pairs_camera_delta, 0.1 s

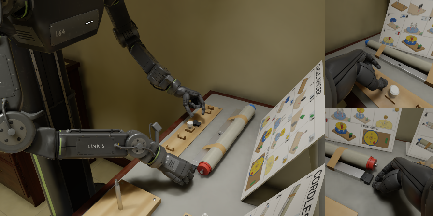R 72 195 892, 33 49 81, 83 25 -49, 0, tips 13 31 104, 13 48 106, 5 37 62, -8 34 55, -18 33 50. L 128 19 1099, 28 94 -18, -93 22 -29, 19, tips 12 -17 104, 13 -61 105, 6 -36 62, -8 -34 55, -18 -32 50. Base. Camera 639, -4 -86 -51

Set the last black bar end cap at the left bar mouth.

R: position x=+0 y=+1 z=+0 thumb thumb_x=-1 thumb_y=+0 thumb_z=+0 index index_x=+0 index_y=+1 index_z=+0 middle middle_x=+0 middle_y=+0 middle_z=+0 little little_x=+0 little_y=+0 little_z=+0 | L: position x=+1 y=+16 z=+3 rotation rx=+8.8 ry=-1.8 rz=+3.3 grip=-1 thumb thumb_x=+0 thumb_y=+0 thumb_z=+0 index index_x=+0 index_y=+0 index_z=+0 middle middle_x=+0 middle_y=+0 middle_z=-1 ring ring_x=+0 ring_y=+0 ring_z=+0 little little_x=+0 little_y=+0 little_z=+0 | base forward=+0 left=+0 turn_left=+0.0
